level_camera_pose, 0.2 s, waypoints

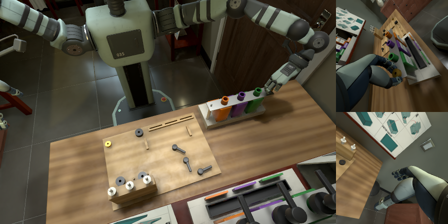R -418 398 269, 1 100 0, -1 0 -100, 81, tips 13 -10 103, 18 89 104, 3 90 105, -11 90 102. L 391 601 487, 1 100 0, 82 -1 58, 21, tips 15 -22 105, 20 -56 105, 5 -55 104, -8 -34 51. Base. Camera 1536, -3 84 54, 100 3 0
R395599317501600500499500400081t500500500i500500500m500500500r500500500 L598650372501600500582499558021t500500500i500500500m500500500r500500500 B500500500

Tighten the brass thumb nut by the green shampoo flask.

R395599318501600500499500400081 L598651371500600501584499554029t498506500i499496500m500494501r500500499
